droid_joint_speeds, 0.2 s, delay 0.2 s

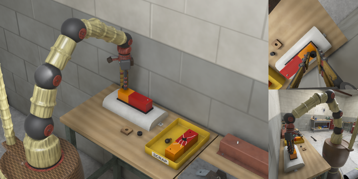R joints -11 23 17 85 0 55 44, 648 126 138, -1 0 -100, 55 84 0, 24. Torso joints 143. Camera -635 -1319 1460, 56 60 -57, 73 -68 0

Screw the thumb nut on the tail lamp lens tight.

[-0.01, 0.01, 0.01, -0.03, -0.02, 0.04, 2.24, 1.00, 0.000]
